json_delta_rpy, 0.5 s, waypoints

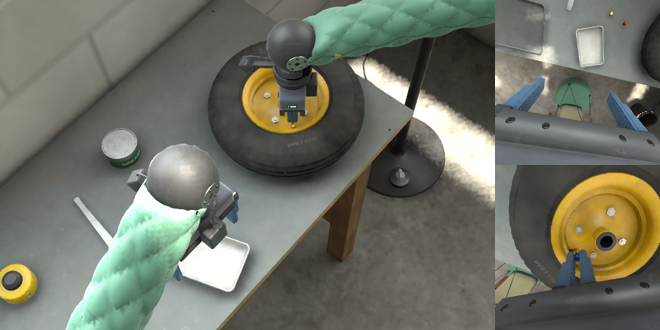R 755 -258 92, -1 1 -100, 64 -77 -1, 9. L 635 91 270, 0 0 -100, 0 -100 0, 110. Camera 300 281 1190, 36 -32 -88, -74 -67 -6

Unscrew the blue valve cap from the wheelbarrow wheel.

{"right": {"position": {"x": 1.0, "y": -0.8, "z": 1.2}, "rotation": {"roll": -0.5, "pitch": -0.3, "yaw": -0.5}, "grip": 0.22}, "left": {"position": {"x": 0.3, "y": -0.5, "z": -0.1}, "rotation": {"roll": -0.1, "pitch": 0.0, "yaw": 0.0}}}
